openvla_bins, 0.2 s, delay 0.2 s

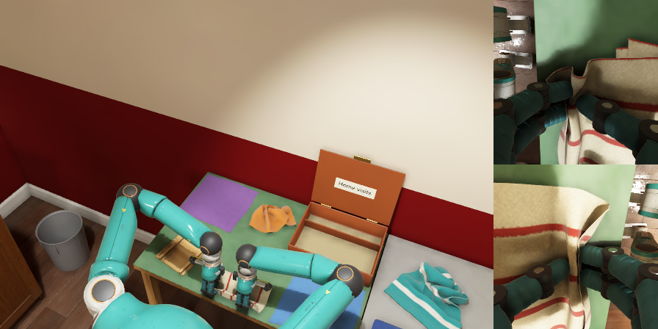R -2 453 1480, -2 76 64, -33 60 -73, 6, tips 0 -14 141, 12 10 143, -12 10 143. L -113 421 1516, -1 76 65, 42 -58 69, 4, tips 0 9 141, 12 -10 143, -12 -14 144. Base. Camera 1336, 0 -75 -66

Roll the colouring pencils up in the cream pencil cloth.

127 129 126 128 128 128 28 128 128 128 128 128 128 128 128 128 127 129 126 128 128 128 27 128 129 129 128 127 129 128 127 129 128 128 128
